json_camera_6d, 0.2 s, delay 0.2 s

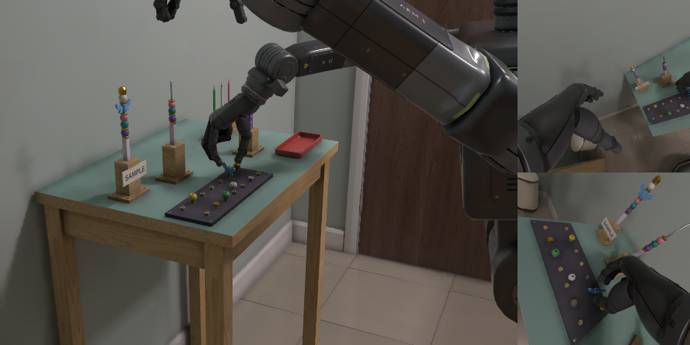R -64 -30 1364, -1 93 36, -97 7 -21, 26, tips 15 27 124, 24 68 125, 6 68 125, -10 40 63, -22 39 58. L -84 -245 994, -1 93 36, 97 10 -24, 96, tips 15 12 123, 21 -106 124, 4 -106 125, -13 -107 122, -28 -104 102. Camera 507, 1 -93 -36
{"right": {"position": [-0.064, -0.030, 1.364], "rotation": [0.223, 0.354, -0.908, -0.975, 0.069, -0.212], "gripper": 0.026, "thumb": [0.015, 0.027, 0.124], "index": [0.024, 0.068, 0.125], "middle": [0.006, 0.068, 0.125], "ring": [-0.010, 0.040, 0.063], "little": [-0.022, 0.039, 0.058]}, "left": {"position": [-0.084, -0.245, 0.994], "rotation": [0.261, -0.343, 0.902, 0.965, 0.103, -0.239], "gripper": 0.096, "thumb": [0.015, 0.012, 0.123], "index": [0.021, -0.106, 0.124], "middle": [0.004, -0.106, 0.125], "ring": [-0.013, -0.107, 0.122], "little": [-0.028, -0.104, 0.102]}}

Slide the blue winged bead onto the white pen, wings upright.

{"right": {"position": [-0.063, -0.027, 1.365], "rotation": [0.222, 0.354, -0.909, -0.975, 0.069, -0.211], "gripper": 0.031, "thumb": [0.015, 0.024, 0.125], "index": [0.024, 0.069, 0.125], "middle": [0.006, 0.070, 0.125], "ring": [-0.010, 0.040, 0.066], "little": [-0.021, 0.039, 0.060]}, "left": {"position": [-0.084, -0.245, 0.994], "rotation": [0.261, -0.344, 0.902, 0.965, 0.105, -0.239], "gripper": 0.096, "thumb": [0.015, 0.012, 0.123], "index": [0.021, -0.106, 0.124], "middle": [0.004, -0.106, 0.125], "ring": [-0.013, -0.107, 0.122], "little": [-0.028, -0.104, 0.102]}}
